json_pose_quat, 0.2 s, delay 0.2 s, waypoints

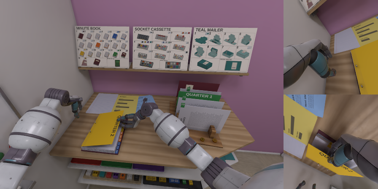R 757 -178 90, 53 83 -14, -6 -13 -99, 0, tips 21 48 153, 33 65 154, 8 65 154. L 896 65 157, 6 -2 -100, -98 20 -6, 52, tips 21 -22 153, 30 -94 154, 6 -94 154. Base. Head -26 34. Camera 126 -39 734, 75 -36 -56, -44 -90 0
{"right": {"position": [0.757, -0.178, 0.090], "rotation": [0.626, -0.728, 0.206, -0.189], "gripper": 0.000, "thumb": [0.021, 0.048, 0.153], "index": [0.033, 0.065, 0.154], "middle": [0.008, 0.065, 0.154]}, "left": {"position": [0.896, 0.065, 0.157], "rotation": [0.016, -0.634, 0.773, -0.024], "gripper": 0.052, "thumb": [0.021, -0.022, 0.153], "index": [0.030, -0.094, 0.154], "middle": [0.006, -0.094, 0.154]}, "base": [0.000, 0.000, 0.000], "head": [-0.452, 0.593]}

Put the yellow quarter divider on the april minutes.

{"right": {"position": [0.756, -0.179, 0.088], "rotation": [0.593, -0.755, 0.213, -0.180], "thumb": [0.022, 0.054, 0.151], "index": [0.033, 0.063, 0.153], "middle": [0.008, 0.062, 0.152]}, "left": {"position": [0.896, 0.064, 0.157], "rotation": [0.016, -0.633, 0.774, -0.024]}, "base": [0.000, 0.000, 0.001]}
